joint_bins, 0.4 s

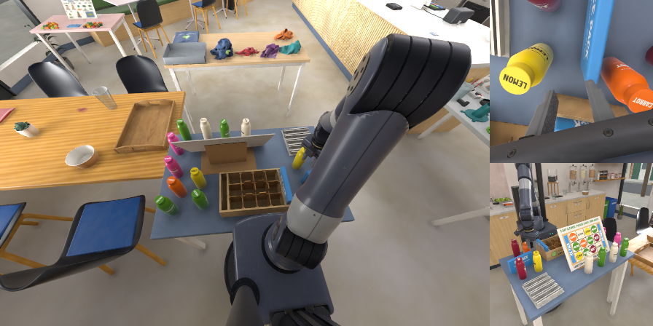R joints 30 30 106 0 45 31, 379 -182 993, -1 0 -100, -87 -49 1, 39. Torso joints 590. Base. Head -6 57. Camera 10 145 1602, 54 -6 -84, -11 -99 0

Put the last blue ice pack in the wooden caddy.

155 136 122 128 127 166 90 128 128 128 128 128 128
